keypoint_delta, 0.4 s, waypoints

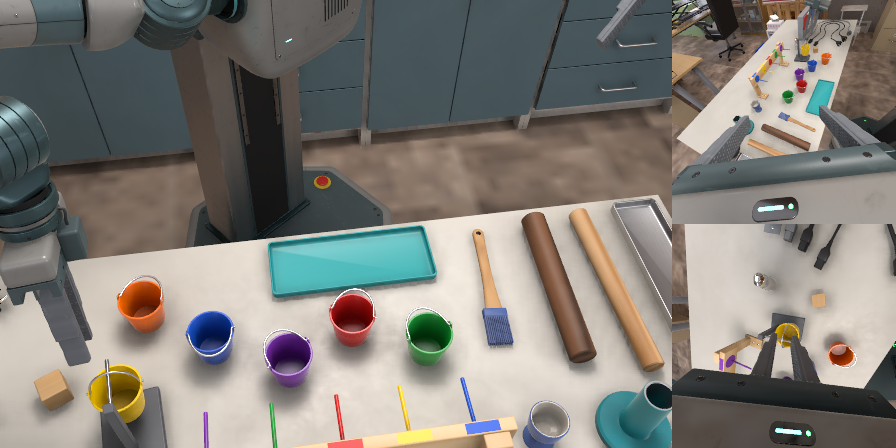R -294 695 373, 7 96 -28, -24 29 93, 26. L 385 524 658, -61 61 -51, -62 4 78, 128. Camera 881, 0 79 62, 100 0 0

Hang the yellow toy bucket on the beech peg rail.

R503553483501500500500500500 L500500500500500500500500500
